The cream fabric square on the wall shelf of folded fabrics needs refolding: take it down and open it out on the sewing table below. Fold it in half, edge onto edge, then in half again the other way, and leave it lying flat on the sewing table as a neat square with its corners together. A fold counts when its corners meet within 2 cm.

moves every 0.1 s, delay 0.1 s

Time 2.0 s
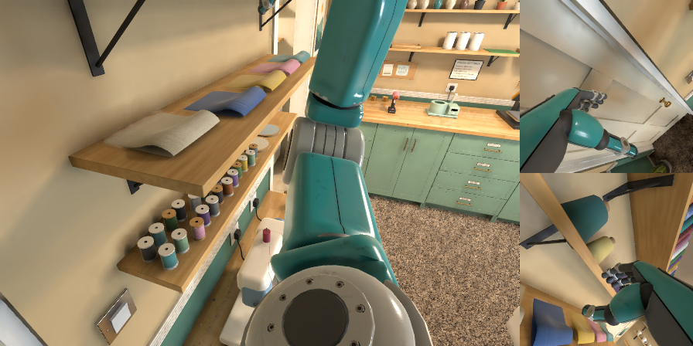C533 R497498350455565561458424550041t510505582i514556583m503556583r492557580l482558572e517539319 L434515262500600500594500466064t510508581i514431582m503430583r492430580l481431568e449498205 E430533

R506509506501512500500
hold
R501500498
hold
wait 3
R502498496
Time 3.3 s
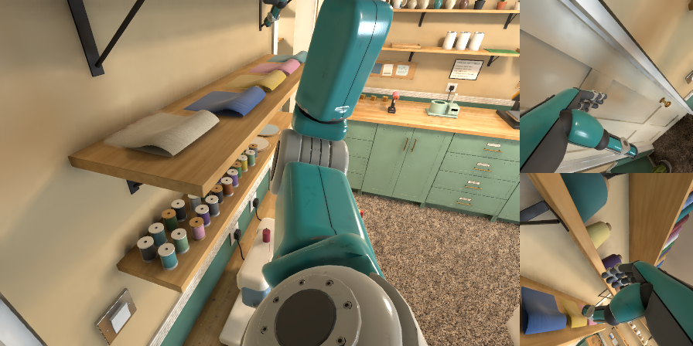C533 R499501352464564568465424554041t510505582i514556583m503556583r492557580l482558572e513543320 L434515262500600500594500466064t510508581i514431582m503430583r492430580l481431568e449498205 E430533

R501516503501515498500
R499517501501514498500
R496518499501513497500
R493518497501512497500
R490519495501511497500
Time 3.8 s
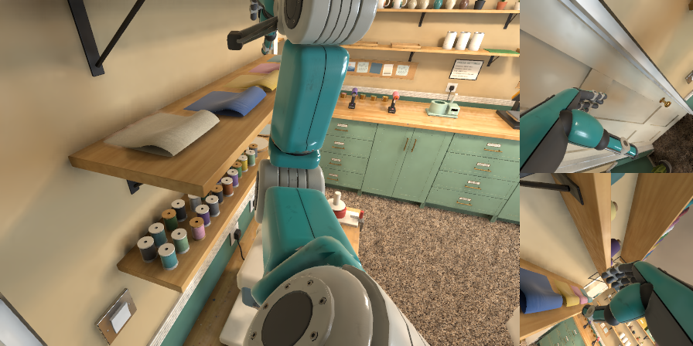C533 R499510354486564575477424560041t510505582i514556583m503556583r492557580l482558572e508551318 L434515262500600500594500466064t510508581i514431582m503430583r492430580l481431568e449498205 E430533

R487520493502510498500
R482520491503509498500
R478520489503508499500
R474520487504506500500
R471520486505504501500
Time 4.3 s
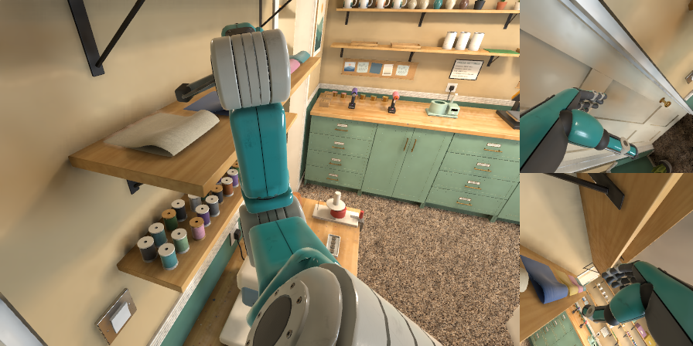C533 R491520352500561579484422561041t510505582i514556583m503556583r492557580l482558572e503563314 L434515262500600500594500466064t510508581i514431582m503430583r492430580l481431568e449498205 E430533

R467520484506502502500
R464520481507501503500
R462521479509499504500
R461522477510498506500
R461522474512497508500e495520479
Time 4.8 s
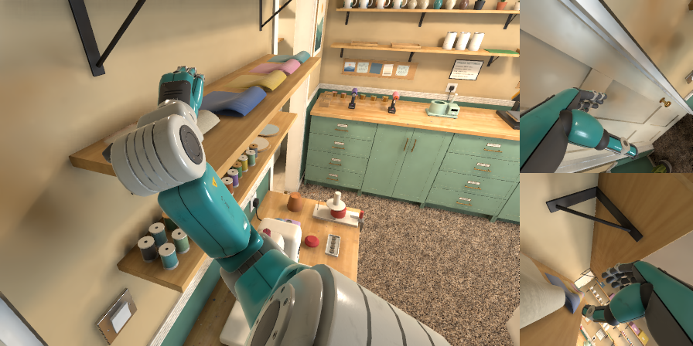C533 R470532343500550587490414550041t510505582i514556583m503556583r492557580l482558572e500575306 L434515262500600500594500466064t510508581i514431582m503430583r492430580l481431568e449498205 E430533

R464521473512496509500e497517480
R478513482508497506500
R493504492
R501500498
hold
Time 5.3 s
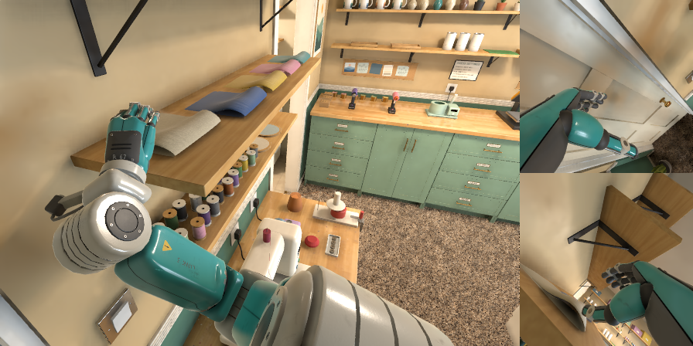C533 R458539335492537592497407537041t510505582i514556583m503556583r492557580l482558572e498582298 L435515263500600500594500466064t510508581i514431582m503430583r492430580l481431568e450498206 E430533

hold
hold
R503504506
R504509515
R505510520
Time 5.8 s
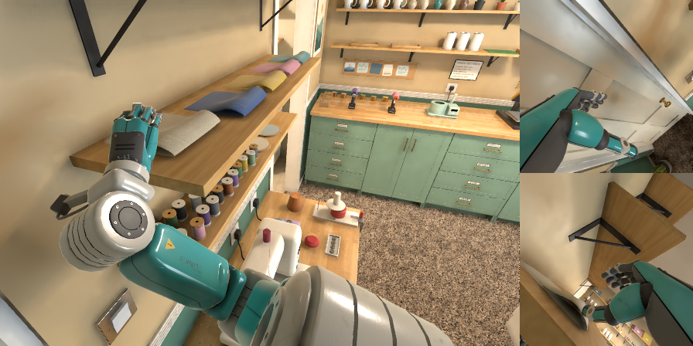C533 R458540336492538592497407537041t510505582i514556583m503556583r492557580l482558572e499582298 L434515263500600500594500466064t510508581i514431582m503430583r492430580l481431568e450498206 E430533

R504507520
R502503518
R500501515
R497499512
R494499510
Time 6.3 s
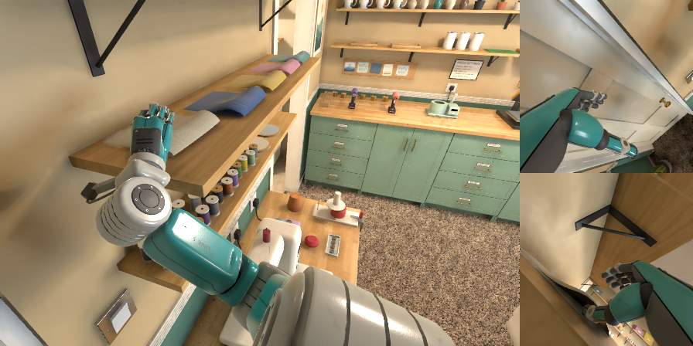C533 R459544347492538592497407538041t510505582i514556583m503556583r492557580l482558572e503581300 L434515263500600500594500466064t510508581i514431582m503430583r492430580l481431568e449498206 E430533

R491499507
R488499504
R487499503
R487499503
R487498503
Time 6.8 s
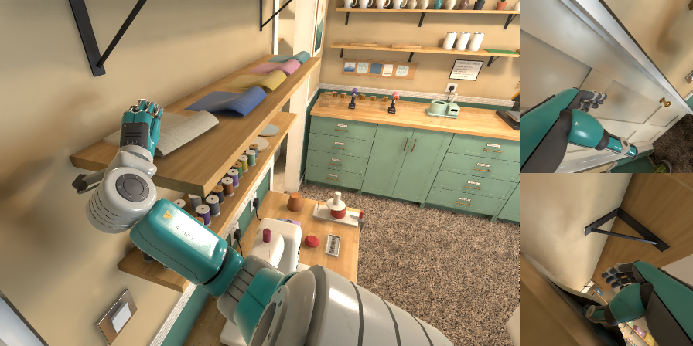C533 R452544352492538592497407537041t510505582i514556583m503556583r492557580l482558572e499579301 L434515263500600500594500466064t510508581i514431582m503430583r492430580l481431568e450498205 E430533

R487499503
R487499503
R488499503
R493499501
Re499496503
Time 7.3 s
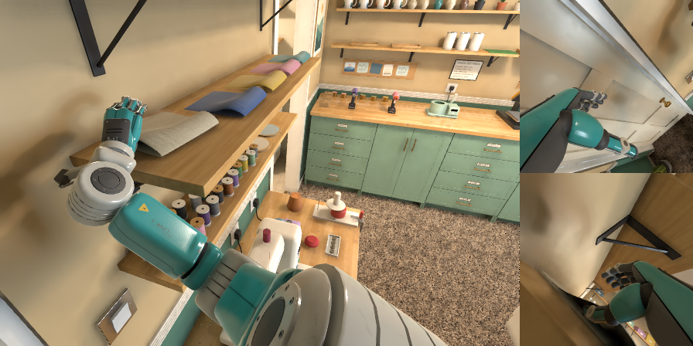C533 R445544355492538592497407537041t510505582i514556583m503556583r492557580l482558572e493577301 L435515263500600500594500466064t510508581i514431582m503430583r492430580l481431568e450498205 E430533

hold
hold
hold
hold
hold
Rt500504500i500497500m500495500r500495500l500494500
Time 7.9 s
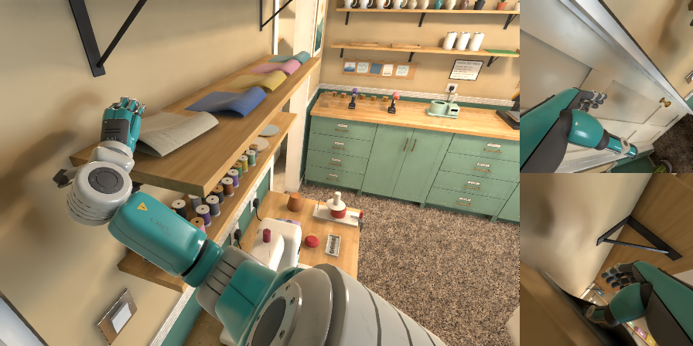C533 R445544355492538592497407537041t510505582i514556583m503556583r492557580l482558572e493576302 L435515262500600500594500466064t510508581i514431582m503430583r492430580l481431568e450498205 E430533

R501500498
R502501498t500504500i500497500m500495500r500495500l500495500
R502501498t500504500i500496500m500495500r500495500l500495500
R502501497t500504500i500495500m500495500r500495500l500495500
R502501497t500504500i500494500m500495500r500494500l500495500
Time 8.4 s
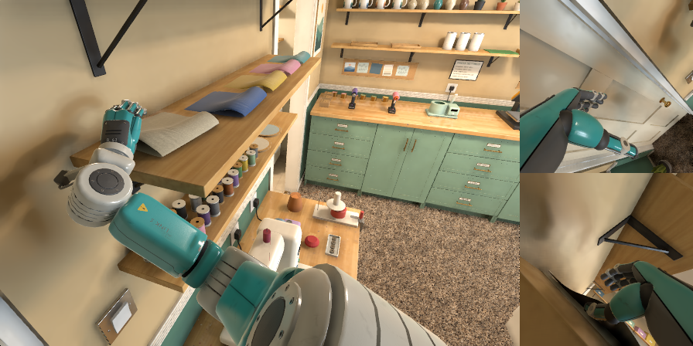C533 R445544355492538592497407537031t510510582i514552583m503550583r492550581l482551572e493577302 L435515263500600500594500466064t510508581i514431582m503430583r492430580l481431568e450498205 E430533

R501501498t500505500i500493500m500495500r500494500l500495500
R501501498t500505500i500493500m500495500r500494500l500495500
R501501498t500505500i500493500m500495500r500494500l500495500
R501501498t500506500i500493500m500495500r500494500l500495500
Rt500505500i500493500m500495500r500494500l500496500
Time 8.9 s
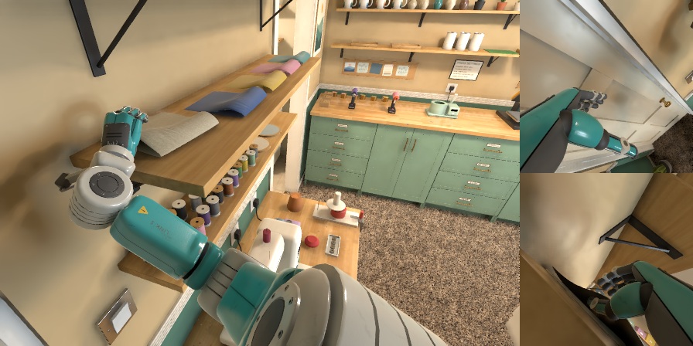C533 R445545355492538592497407537015t510517582i514542583m503542583r492541581l482542572e493577302 L435515263500600500594500466064t510508581i514431582m503430583r492430580l481431568e450498205 E430533

Rt500506500i500492499m500495500r500494500l500495500
R502499497t499506500i500492498m500494500r500494500l500495500
Rt499506500i500493498m500494500r500494499l500495500
Rt500507499m500494499r500494499l500495500
Rt500509499m500494499l501495500
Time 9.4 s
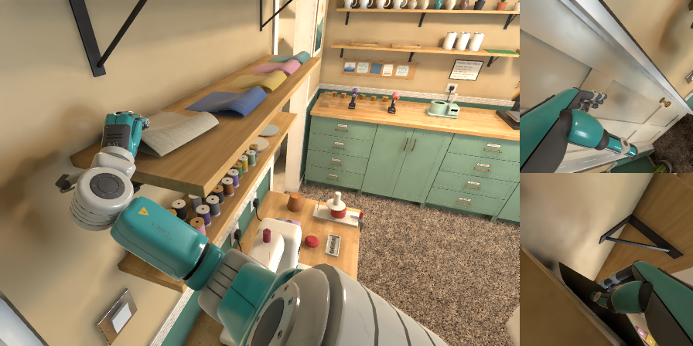C533 R445546355492538592497407537001t510523583i514533583m503535583r492533581l482536572e493577302 L435515263500600500594500466064t510508581i514431582m503430583r492430580l481431568e450498205 E430533

Rt500510497m500498499
Rt500513496i499494497m501498498
Rm501497498
hold
hold
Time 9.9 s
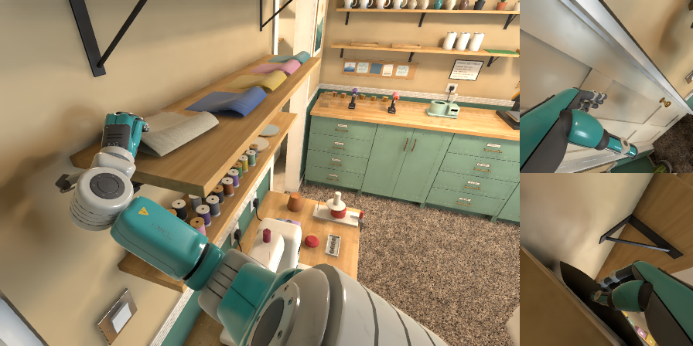C533 R445546355492538592497407537000t510522584i515534583m503532583r491529581l482530572e493577302 L435515263500600500594500466064t510508581i514431582m503430583r492430580l481431568e450498205 E430533

R501491498t500512497
R501483498
R502479498
R502479498
R501479497
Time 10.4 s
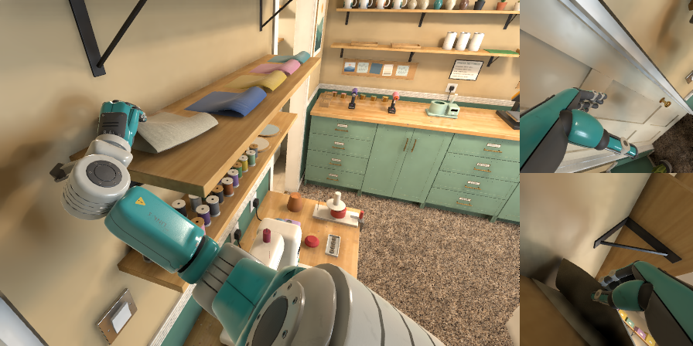C533 R445540355492538592497407538000t510523584i516534583m503532583r491530581l483530572e491575303 L434515262500600500594500466064t510508581i514431582m503430583r492430580l481431568e450498205 E430533

R501480497
R502487497
hold
hold
hold
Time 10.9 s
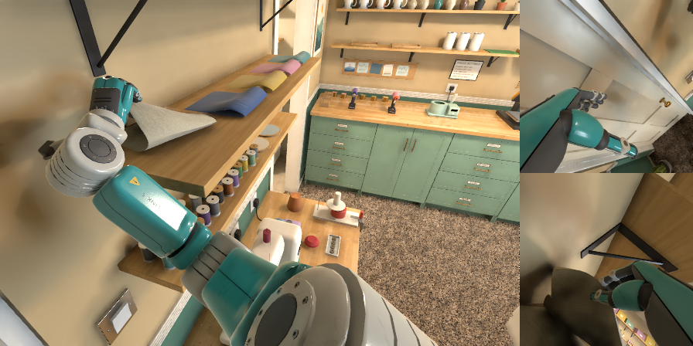C533 R445533355492538592497407537000t511523584i516534583m503532583r491530581l483530572e489572304 L435515262500600500594500466064t510508581i514431582m503430583r492430580l481431568e450498205 E430533

R501499498
R504497495501500502500
R515493485503502509500
R526489476505504514500
R531486474508506514500
R533486476511509512500e510507499
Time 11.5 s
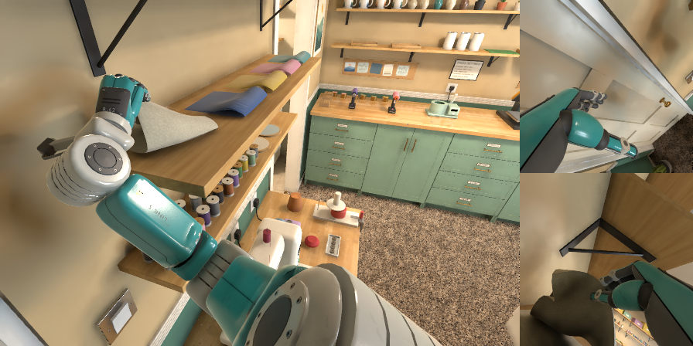C533 R450531350490533594508406534000t510523584i516534583m503532583r491530581l483530572e490574302 L435515262500600500594500466064t510508581i514431582m503430583r492430580l481431568e450498205 E430533

R534489478513511510500
R534493479514512507500
R534499480513513505500
R534504481512515505500
R533510481510515504500
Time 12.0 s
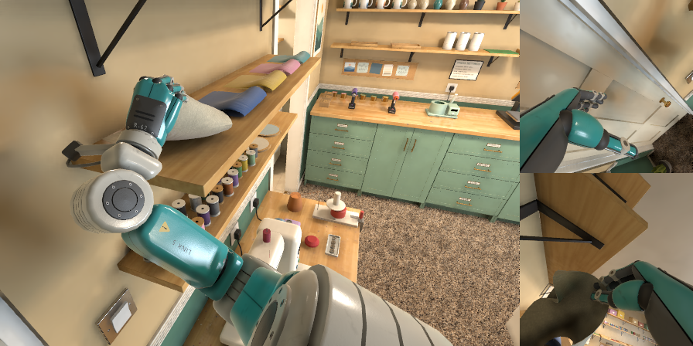C533 R468526340505511599528404509000t510523584i516534583m503532584r491530581l483530572e498579301 L434515263500600500594500466064t510508581i514431582m503430583r492430580l481431568e450498206 E430533

R533516481507515503500 L502501497500502500500
R532523481504515503500e525511488 L505507497500509500500
R532528482502514503500e526511485 L507512498501515500500
R531533483500513503500e526512481 L507513499501518500500
R529537484497512503500e525511477 L507513499500518500500
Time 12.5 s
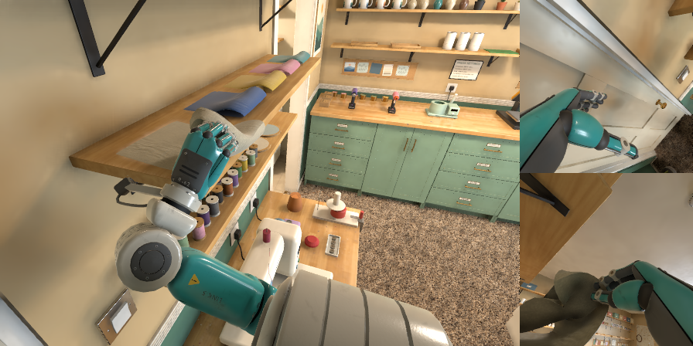C533 R487537330533500594533406489000t510523584i516534583m503532584r491530581l483530572e511585295 L436518263500600500588500453064t510508581i514431582m503430583r492430580l481431568e447499203 E430533

R527540485493510502500e523511471 L508514499500518500500
R527542487491509502500e519511462 L508514500500518500500
R526543489489507502500e520507466 L508514500500518500500
R524544491487505502500e522500474 L508514499500517500500
R522543494485502502500e522497479 L508514499500517500500
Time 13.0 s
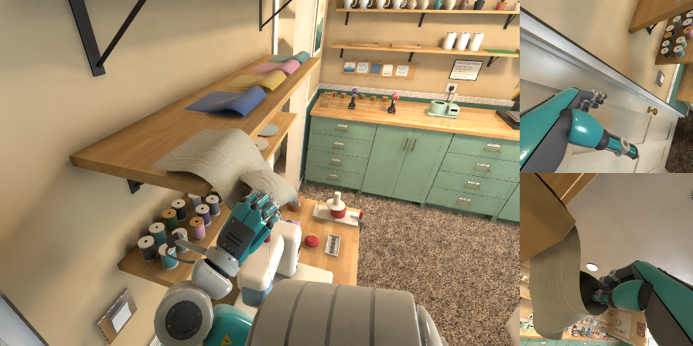C533 R501560324548515587535406497000t510523584i516534583m503532584r491529581l483530572e524591279 L439525264500600500568500426064t510508581i514431582m503430583r492430580l481431568e442504200 E430533

R521541496484500502500 L507513500500518500500
R520538498483498502500 L507513500501518500500
R518536500482497502500 L507513500501518500500
R517532502482495501500 L508514499500518500500
R516529504483493502500 L508514499500517500500
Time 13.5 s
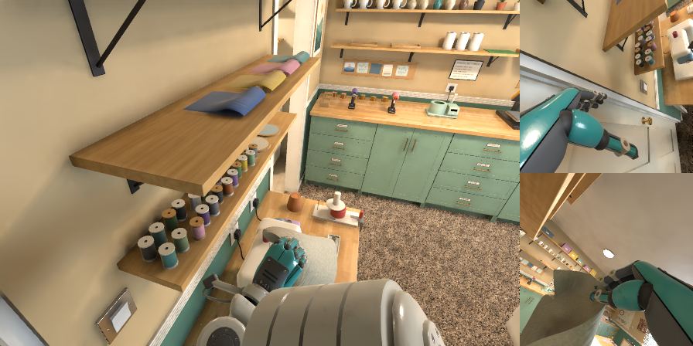C533 R511581323545542579538411526000t510523584i516534583m503532584r491529581l483530572e535588268 L443533265500600500541500409064t510508581i514431582m503430583r492430580l481431568e437511198 E430533

R515525505483491503500 L508513499500517500500
R514522506483490504500e522483500 L508513500500518500500
R514520506484489505500e523480505 L507514500500518500500
R513520506486490507500i498493498e521480503 L507514500500518500500
R513521503487492510500e517482498 L508513500500518500500
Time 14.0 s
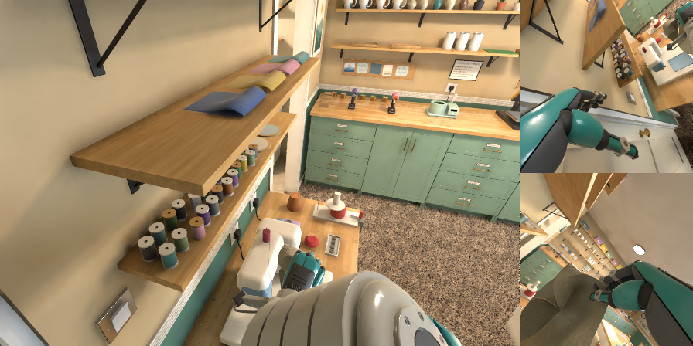C533 R517594326530565570536424554000t511523584i515534583m503532584r491529581l483530572e547579266 L446540265500600500512500401064t510508581i514431582m503430583r492430580l481431568e433518198 E430533

R512519500489494510500 L507511499500515500500
R507511498493497506500 L504507498500508500500
hold
hold
L501499498500500500500
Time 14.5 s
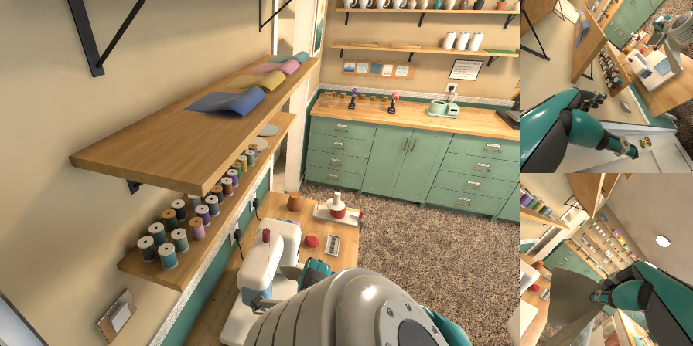C533 R521602327515578561539439569000t510522584i514533583m503532583r491529580l483530572e552573265 L448545266500600500492500400064t510508581i514431582m503430583r492430580l481431568e431523198 E430533

hold
hold
L502499497
R501499499
L502499497
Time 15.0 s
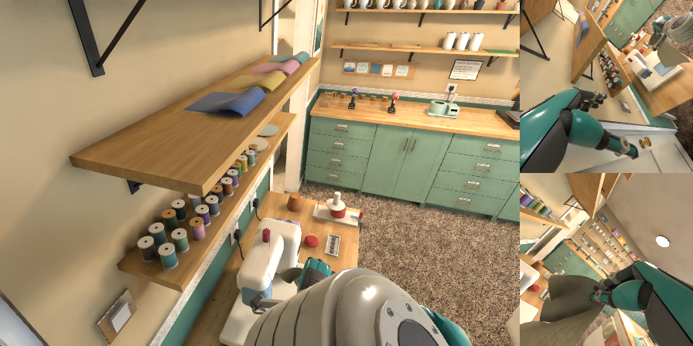C533 R521602327516578561539438569000t510522584i514533583m503532583r491529580l483530572e552573265 L448544265500600500492500400064t510508581i514431582m503430583r492430580l481431568e431522198 E430533

hold
hold
hold
R501501498 L501501498
R501503498e500504501 L501504498e499506501
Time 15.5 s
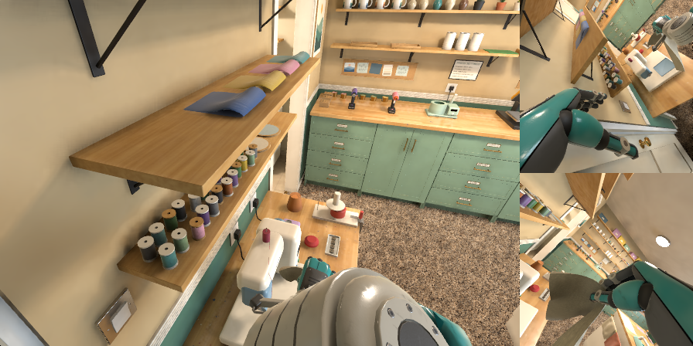C533 R521602327516578561539438569000t510522584i514532583m503532583r491529580l483530572e552574265 L448544265500600500492500400064t510508581i514431582m503430583r492430580l481431568e431522198 E430533

R501507498e500509501 L501508498e499514502
R501512499e500514501 L501512498e498520502
R501516499e500517500 L501515498e498523502
R501520498e500520500 L501519498e498526502
R501523498e499522500 L501523498e498528502
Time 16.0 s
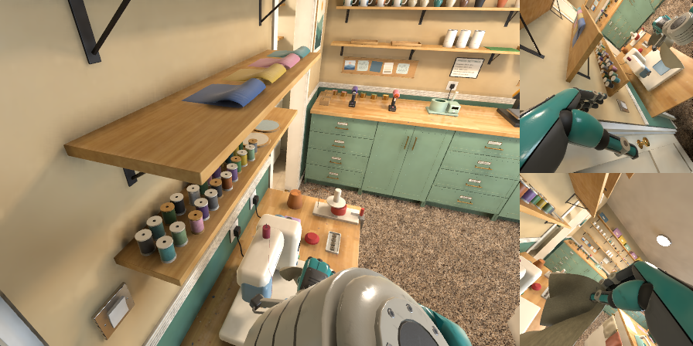C533 R521602328516578561539438569000t510522584i514533583m503532583r491529580l483530572e552573265 L448545265500600500492500400064t510508581i514431582m503430583r492430580l481431568e431524199 E430533

R501525498e498523500 L501526497e498529501
R501523498e499522500 L501523498e499526501
R501521498e500522500 L501521498e499525502
R501520498e500522500 L501521498e499525502
R501521498e500522500 L501521498e499525502
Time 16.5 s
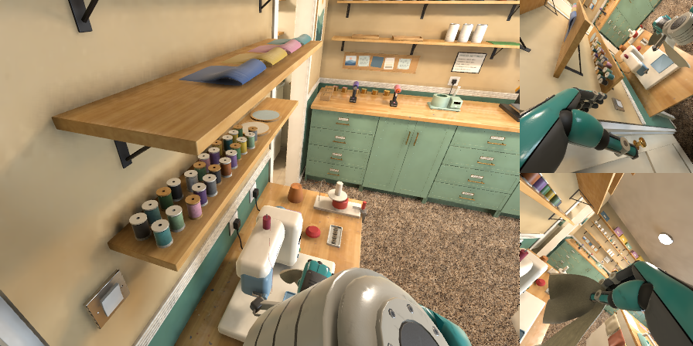C533 R521603327516578561539438569000t510522584i514533583m503532583r491529580l483530572e552573265 L448546265500600500492500400064t510508581i514431582m503430583r492430580l481431568e430527200 E430533

R501521498e500522501 L501521498e499525501
R501522499e500522501 L501522498e499525501
R500520499e499522500 L501521498e499524501
R500519498e499521500 L501519498e500523502
R501519498e500520500 L501518498e500522502
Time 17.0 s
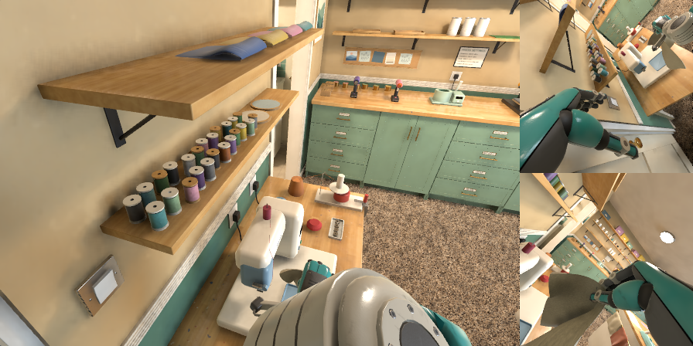C533 R521603327516578561539438569000t510522584i514533583m503532583r491529580l483530572e552573265 L448546265500600500492500400064t510508581i514431582m503430583r492430580l481431568e430528201 E430533

R501519498e500520501 L501519498e500522501
R501520499e500521501 L501521498e499523501
R501520499e500521500 L501521498e499524501
R501519498e500521500 L501520498e500523501
R501520498e500521500 L501520498e500523501
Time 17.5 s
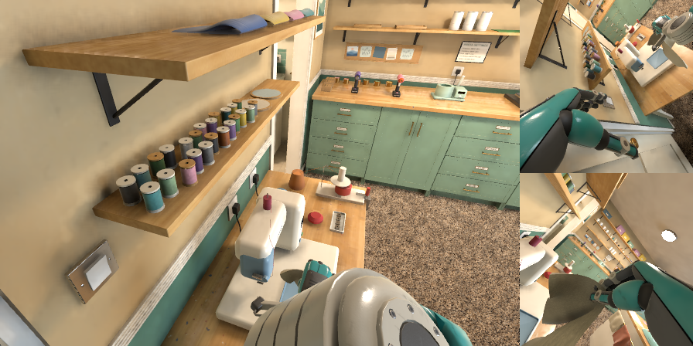C533 R521603327516578561539438569000t510522584i514533583m503532583r491529580l483530572e552573265 L449546265500600500492500400064t510508581i514431582m503430583r492430580l481431568e430530201 E430533

R501520498e500521501 L501520498e500523502
R500521499e499522501 L501520499e499524502
R500521499e499522500 L501521499e499524502
R501521498e499521500 L501521498e499523501
R501520498e500520500 L501520498e499523501
